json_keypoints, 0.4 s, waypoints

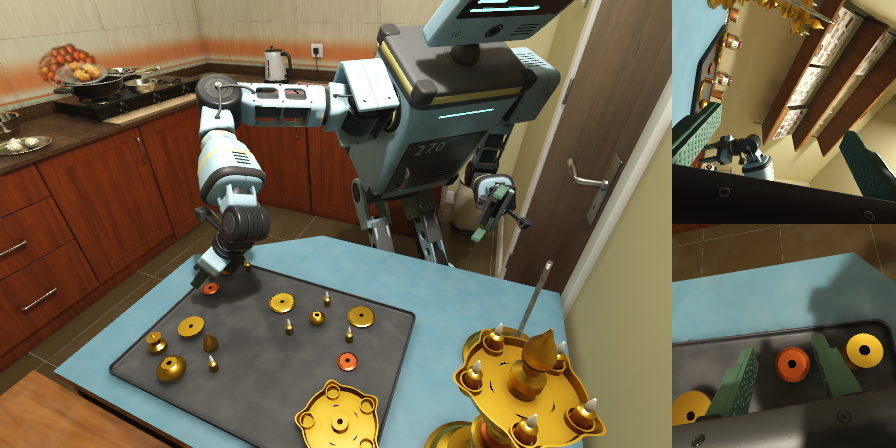R 211 -697 57, -40 -49 -77, -77 63 0, 51. L 348 -37 122, 53 -82 21, 2 26 96, 110. Base. Camera 858 -633 578, -77 31 -56, 38 93 -1
{"right": {"points": [259.0, -637.2, 149.5, 238.0, -718.9, 57.1, 183.4, -674.2, 56.9]}, "left": {"points": [283.4, 61.5, 96.2, 348.8, -19.7, 184.3, 346.4, -53.7, 58.9]}, "base": [0.0, 0.0, 0.000]}

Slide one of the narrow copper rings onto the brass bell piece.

{"right": {"points": [259.0, -634.5, 115.6, 238.2, -716.2, 23.2, 183.6, -671.6, 22.9]}, "left": {"points": [283.5, 61.4, 96.1, 348.9, -19.8, 184.3, 346.5, -53.8, 58.8]}, "base": [-0.1, 0.0, 0.000]}
